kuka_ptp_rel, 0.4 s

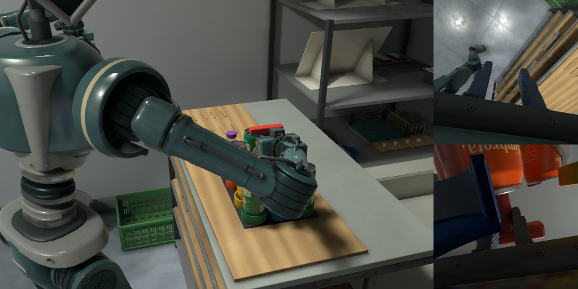R joints 42 59 -64 93 -25 21 -95, 546 -189 201, 57 78 -25, -81 59 0, 21. L joints 111 87 -96 112 -84 103 -78, 356 430 335, 0 0 -100, 97 -24 0, 41. Torso joints 468. Base. Camera -385 -810 763, 67 58 -46, 65 -76 -2

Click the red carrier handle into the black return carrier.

R: PTP_REL {A1 0.35, A2 0.35, A3 -0.18, A4 0.52, A5 -0.16, A6 -0.21, A7 0.47}
R: GRIP(0.9)
L: PTP_REL {A1 0.01, A2 0.17, A3 0.00, A4 0.14, A5 -0.03, A6 -0.03, A7 -0.03}
